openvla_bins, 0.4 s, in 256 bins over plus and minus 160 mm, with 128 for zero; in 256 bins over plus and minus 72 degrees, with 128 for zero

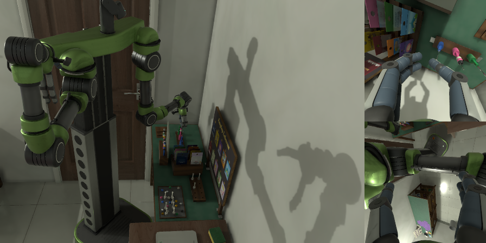R -438 -136 1008, -7 50 86, 4 86 -50, 126, tips 0 -75 146, 12 74 147, -12 74 147. L 5 29 2145, 5 94 34, -34 -31 89, 13, tips 0 16 146, 12 -15 147, -12 -15 147. Base. Camera 2165, 9 -82 -56

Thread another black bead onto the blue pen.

128 128 128 128 128 128 255 128 128 128 128 128 128 128 128 128 146 154 71 118 96 97 28 128 128 128 128 128 128 128 128 128 128 128 128
